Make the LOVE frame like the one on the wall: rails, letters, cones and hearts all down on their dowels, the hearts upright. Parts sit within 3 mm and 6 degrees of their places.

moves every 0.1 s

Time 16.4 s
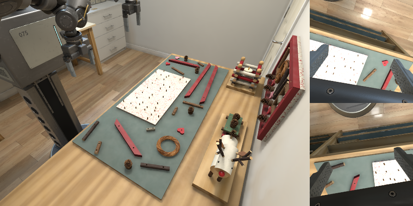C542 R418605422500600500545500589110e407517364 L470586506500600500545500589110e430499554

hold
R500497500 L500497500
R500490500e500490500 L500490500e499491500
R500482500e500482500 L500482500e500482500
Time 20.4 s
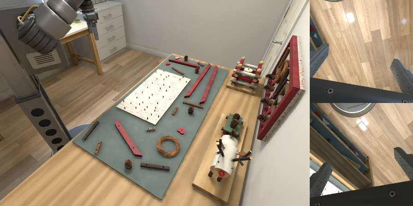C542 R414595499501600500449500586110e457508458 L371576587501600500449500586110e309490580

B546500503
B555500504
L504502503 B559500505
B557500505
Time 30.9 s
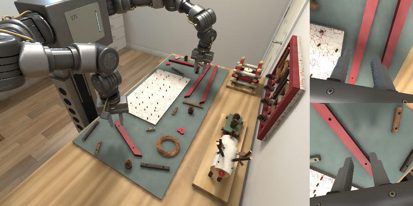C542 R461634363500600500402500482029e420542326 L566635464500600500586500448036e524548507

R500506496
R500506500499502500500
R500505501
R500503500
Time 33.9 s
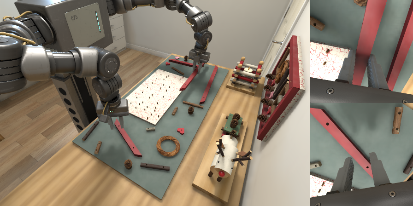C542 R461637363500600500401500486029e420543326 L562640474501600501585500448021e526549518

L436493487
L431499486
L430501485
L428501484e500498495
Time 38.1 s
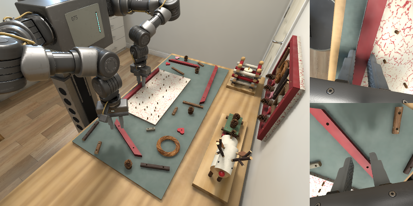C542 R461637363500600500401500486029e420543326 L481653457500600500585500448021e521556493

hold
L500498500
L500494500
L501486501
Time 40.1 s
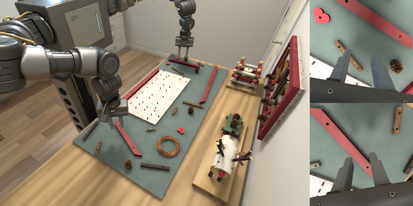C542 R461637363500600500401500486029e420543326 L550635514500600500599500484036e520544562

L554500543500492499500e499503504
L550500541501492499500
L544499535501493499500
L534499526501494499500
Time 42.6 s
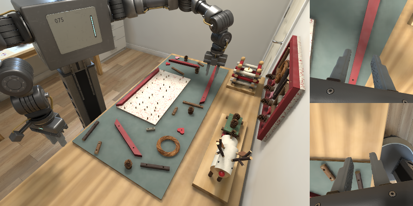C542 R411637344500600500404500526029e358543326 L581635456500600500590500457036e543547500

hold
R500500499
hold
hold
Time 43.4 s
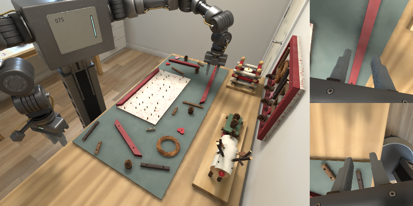C542 R411637344500600500403500526029e358543326 L582637458500600500591500458036e543548501

L515529524500502500500
L513539522
L509540515
L504531507e500523499
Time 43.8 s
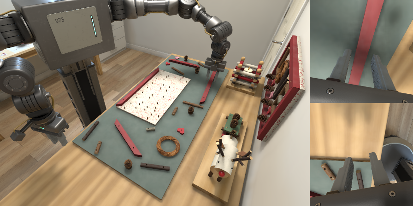C542 R411637344500600500403500526029e358543326 L587650465499600500590500456036e544556503

L501518502
L499509499
L499505499500500499464
hold
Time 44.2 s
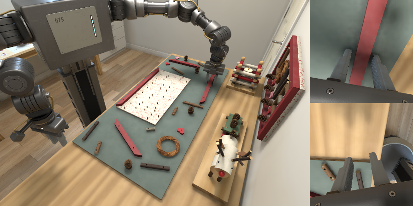C542 R411637344500600500403500526029e359543326 L587656466500600500590500456035e544560502

L500501500500500500500
hold
L500499500
L500495500
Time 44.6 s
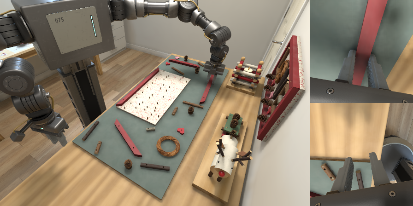C542 R411637344500600500403500526029e359543326 L587656466500600500590500456021e544560502

L500488500
L498475500
L495464500
L487464500
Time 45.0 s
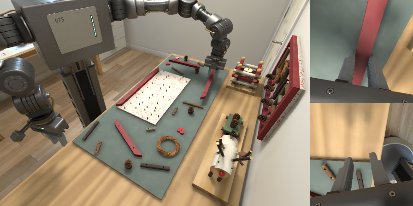C542 R411637344500600500403500526029e359543326 L586645466500600500590500456021e544555505

L479472501500501500500
L471484500500503500500
L466494500500507501500
L463499500500516501500
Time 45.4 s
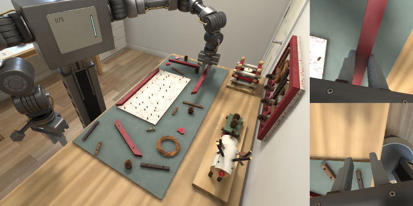C542 R411637344500600500403500526029e359543326 L576639466501600500588499452021e544551514

L463500499500525501500
L464499498500532500500e498494510
L465500497500536500500e498492507
L467500496500537501500
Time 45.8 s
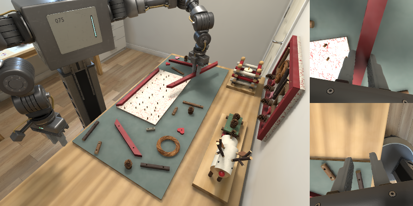C542 R411637344500600500403500526029e358543326 L559640465501600500555500417021e543549519

L468500496500538501500
L470499495500538501500
L471499494500539500500
L473500493500538500500
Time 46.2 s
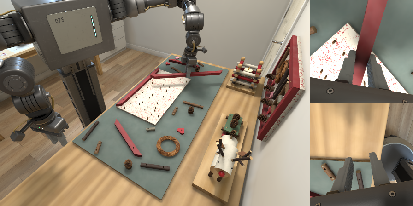C542 R411637344500600500403500526029e358543326 L548639463500600500504500400021e543548519

L474500492500538500500
L476500491500538501500e500493488
L479499490500537501500e500493487
L481499488500538500500e500494484
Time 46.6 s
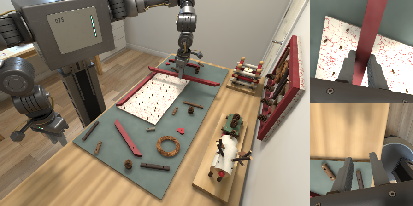C542 R411637344500600500403500526029e358543326 L538640459500600500452500412021e543546515

L482499487500538500500
L484500486500538500500
L486500486500537500500
L488500484500538500500
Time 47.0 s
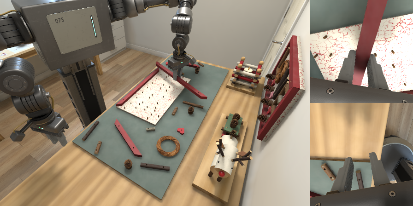C542 R411637344500600500403500526029e358543326 L532640453500600500414500449021e543545507

L490499483500538500500e499494481
L491499482500538501500e498494479
L492499481499538500500e497494479
L494500480499539500500
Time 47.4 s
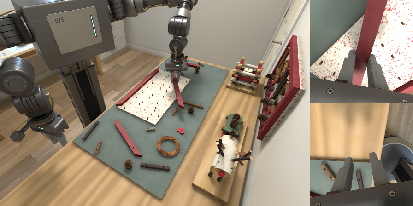C542 R411637344500600500403500526029e358543326 L528640446500600500400500501021e542542499

L496500479500538500500
L497500478500534500500
L498499478500529500500
L498499478500520500500
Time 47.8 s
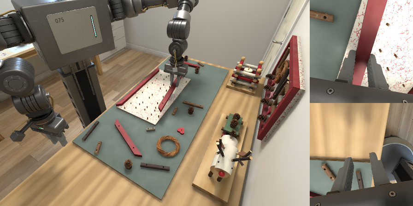C542 R411637344500600500403500526029e358543326 L527640437500600500411500545021e541542490

L499499478500512500500
L499500481499506500500
L500500484
L500500491
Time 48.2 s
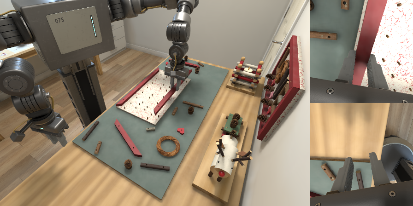C542 R411637344500600500403500526029e358543326 L527640429500600500415500552021e539542483

hold
hold
L500509500
L500517499
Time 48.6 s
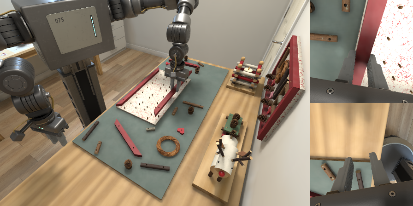C542 R411637344500600500403500526029e358543326 L527642429500600500415500552021e539542482

L500520499501500500500
L501516499
L500510500
hold
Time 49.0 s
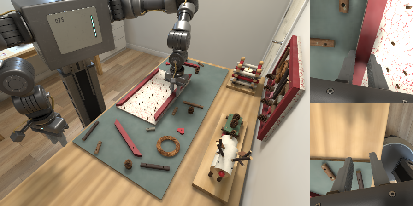C542 R411637344500600500403500526029e358543326 L527648428500600500415500552021e539547480

hold
hold
hold
L500500499
L499502499
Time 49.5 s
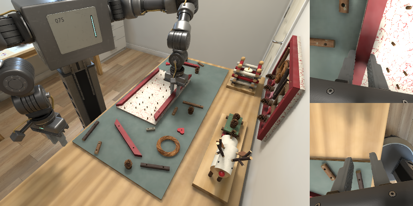C542 R411637344500600500403500526029e358543326 L527648428500600500415500552021e539547480

L499504499
L499505500
L500505500e499500497
L500505500
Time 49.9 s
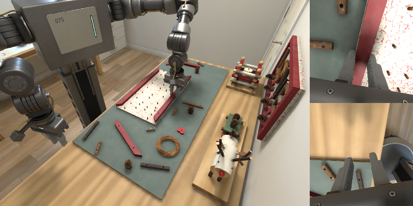C542 R411637344500600500403500526029e358543326 L527650428500600500415500552021e539548479

L500505500
L500505501
L500505500
L500505500
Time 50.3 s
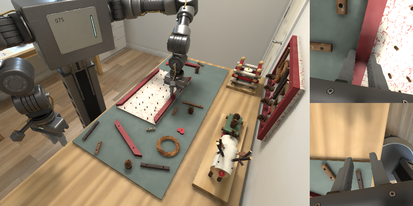C542 R411637344500600500403500526029e358543326 L527652428500600500415500552021e539549478

L500504500
hold
hold
R499500493 L500501501500500500510
R498500487 L500500501500500500506
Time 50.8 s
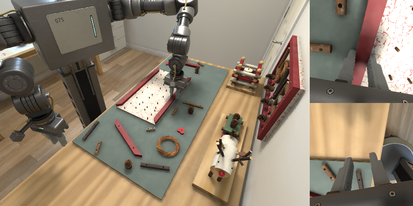C542 R411637343500600500403500526029e358543326 L527653428500600500415500552021e539550478

R497500483500501500500
R497500484 L500499500
R498499490 L500494500
L499487499
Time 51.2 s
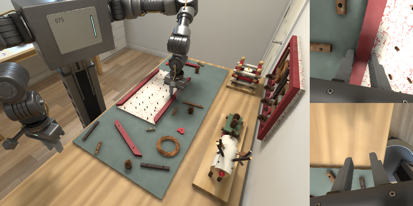C542 R410637337500600500404500527029e355544326 L527652428500600500415500552027e539549478

L497476498500499500500
R500500500 L494468494500497500509
L486471484500492499500
L476482473500487500500
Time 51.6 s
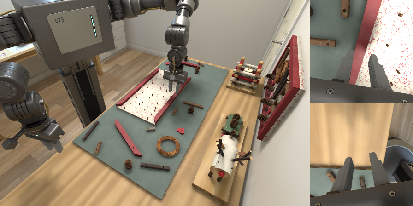C542 R410637337500600500404500527029e355544326 L525641425500600500412500548033e538543477

L466492462500481500500
L460498454500477500500e478500452
L456500451500476500500
L455500450500475500500
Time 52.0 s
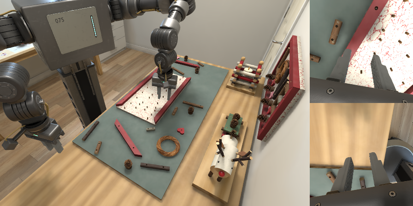C542 R410637337500600500404500527029e355544326 L509639408500600500402500520036e530543459

L455499451500475500500
L455500450500475500500
L457500451500475500500
L455500451499475500500
